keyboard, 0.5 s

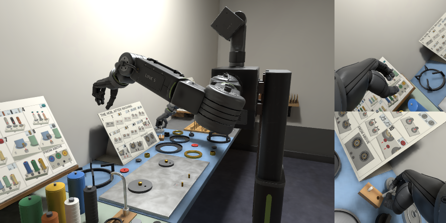R -42 486 1673, 0 100 1, -100 0 2, 0, tips 15 30 90, 16 46 92, 5 37 55, -8 34 50, -17 34 45. L -213 155 835, -28 94 20, 76 35 -55, 22, tips 13 -22 104, 20 -56 105, 5 -56 105, -8 -34 55, -18 -33 50. Base. Camera 555, 0 21 98, 100 0 0

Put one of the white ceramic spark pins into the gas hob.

R> d1 r18 s10 ring 0 1 -1 little 0 2 -1 L> x1
